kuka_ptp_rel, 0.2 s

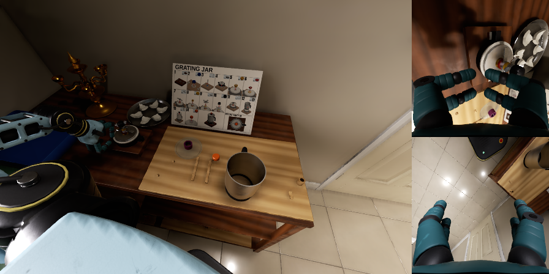R joints 156 59 -117 99 -52 116 160, 365 -298 481, 0 0 -100, 48 88 0, 112, tips 19 -66 131, 19 66 131, -19 66 131, -19 -66 131. L joints 77 130 -102 114 -92 40 2, 264 603 115, 41 14 -90, 85 29 43, 11, tips 19 14 109, 19 -14 109, -19 -14 109, -19 14 109. Torso joints 700. Base. Head 33 49. Camera 117 43 618, 55 36 -75, 54 -84 0

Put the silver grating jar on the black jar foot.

L: PTP_REL {A1 -0.09, A2 0.53, A3 1.12, A4 0.38, A5 0.59, A6 0.98, A7 -0.27}
L: GRIP(11.5)
